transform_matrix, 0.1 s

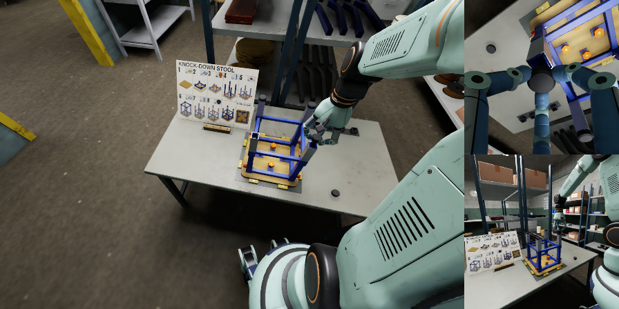R 338 -161 332, 0 1 -100, 100 10 0, 26, tips 0 -21 144, 18 10 144, -17 10 144. Base. Camera 42 195 783, 54 -12 -84, -21 -98 0
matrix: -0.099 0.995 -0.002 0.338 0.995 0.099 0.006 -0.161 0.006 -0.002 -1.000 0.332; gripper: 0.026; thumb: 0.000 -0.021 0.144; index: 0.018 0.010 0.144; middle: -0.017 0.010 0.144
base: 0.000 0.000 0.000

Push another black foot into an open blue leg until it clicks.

matrix: -0.099 0.995 -0.005 0.337 0.995 0.099 0.012 -0.160 0.013 -0.004 -1.000 0.329; gripper: 0.011; thumb: 0.000 0.005 0.129; index: -0.016 -0.009 0.117; middle: 0.016 -0.009 0.117
